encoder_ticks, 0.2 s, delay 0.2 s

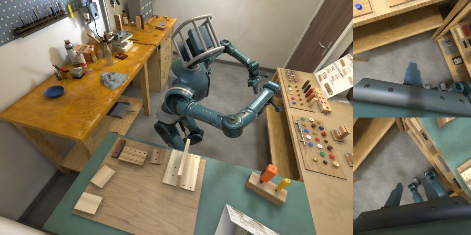R joints 103 25 -84 90 -78 102 89, 467 -81 263, 0 -1 -100, -39 -92 1, 51. L joints 103 74 -105 114 -100 61 17, 491 319 153, 45 -13 -89, -43 -90 -9, 0. Torso joints 365. Base. Camera 247 -887 978, -20 64 -74, 93 35 5
3223,2329,1089,3067,1158,3204,3063,51,3218,2887,849,3344,905,2738,2237,0,365,0,0,2048

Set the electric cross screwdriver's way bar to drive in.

3244,2412,1070,2995,1150,3228,2876,72,3218,2887,849,3344,906,2739,2237,0,365,0,0,2048
